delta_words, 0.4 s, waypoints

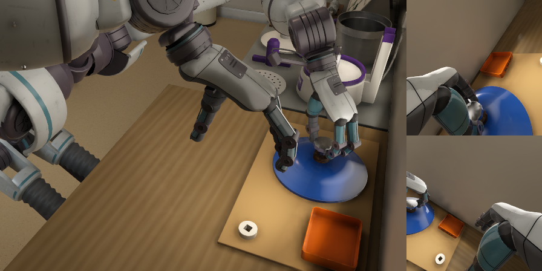R 55 408 475, 0 100 0, 93 0 -38, 119, tips 21 -14 152, 30 130 154, 6 130 155. L 269 588 681, -1 100 0, -54 0 84, 39, tips 20 -27 153, 30 -87 155, 6 -87 154. Base. Camera 676, 0 64 77, 100 1 0

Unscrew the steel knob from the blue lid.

R right 0t500500500 L right 1 ccw 29 close 15t503473493i499520495m500508497 B500500500
